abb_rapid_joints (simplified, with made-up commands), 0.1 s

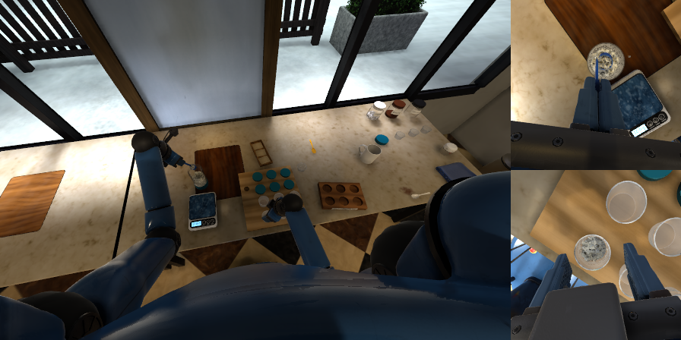R joints -7 -17 112 12 -78 -38, 379 -131 94, 24 24 -94, 70 -71 0, 66. L joints 6 23 94 12 -100 132, 619 226 257, 30 -17 -94, -71 -70 -10, 6. Torso joints 770. Base. Head -10 57. Camera 99 -12 922, 53 -10 -84, -18 -98 0
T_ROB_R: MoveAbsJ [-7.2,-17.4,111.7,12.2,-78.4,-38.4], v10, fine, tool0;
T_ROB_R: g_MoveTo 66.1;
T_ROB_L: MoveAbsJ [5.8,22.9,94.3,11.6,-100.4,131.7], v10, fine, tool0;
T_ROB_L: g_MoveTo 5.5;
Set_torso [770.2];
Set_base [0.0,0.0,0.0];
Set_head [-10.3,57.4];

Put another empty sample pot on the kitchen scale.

T_ROB_R: MoveAbsJ [2.6,-18.7,113.9,14.6,-81.8,-47.8], v400, fine, tool0;
T_ROB_L: g_MoveTo 0.0;
Set_head [-10.3,57.3];
